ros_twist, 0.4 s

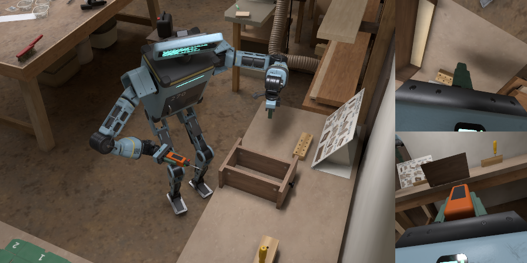R 317 -209 791, 90 42 4, 43 -91 -1, 42. L 495 270 976, 1 -1 -100, -68 73 -1, 0. Base. Camera 1616 -840 2312, -63 38 -68, 55 83 -5

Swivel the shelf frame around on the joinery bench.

right_twist: {linear: {x: 0.000, y: 0.000, z: 0.000}, angular: {x: 0.00, y: 0.00, z: 0.00}}
right_gripper: {position: 0.032}
left_twist: {linear: {x: 0.000, y: 0.000, z: 0.000}, angular: {x: 0.00, y: 0.00, z: 0.00}}
left_gripper: {position: 0.000}
cmd_vel: {linear: {x: 0.216, y: -0.043}, angular: {z: -0.416}}
